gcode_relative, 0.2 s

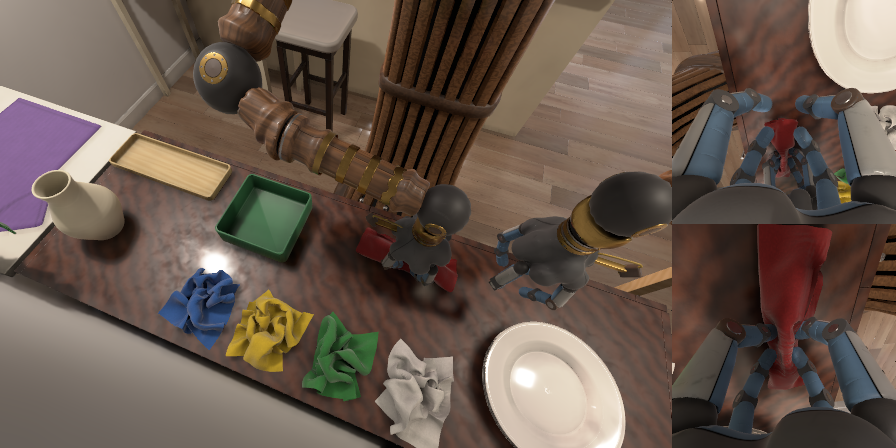R 486 75 32, -10 0 -99, -68 73 7, 31, tips 0 -25 179, 27 0 179, 0 25 179, -30 1 180. L 484 277 128, 0 0 -100, 71 71 0, 50, tips 0 35 178, 35 0 179, 0 -35 179, -35 0 178. Base. Camera 817 0 745, -44 -15 -88, -36 93 2

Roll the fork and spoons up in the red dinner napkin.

T1 G91 G1 X0.0 Y0.0 Z0.0 A0.0 B0.0 C0.0 S35.9
T1 M100 (thumb) 0.0 -2.7 0.0
T1 M100 (index) -3.6 1.4 -1.5
T1 M100 (middle) 0.1 2.2 0.0
T1 M100 (ring) 1.3 0.0 -0.2
T2 G91 G1 X0.0 Y0.0 Z0.0 A0.0 B0.0 C0.0 S49.8
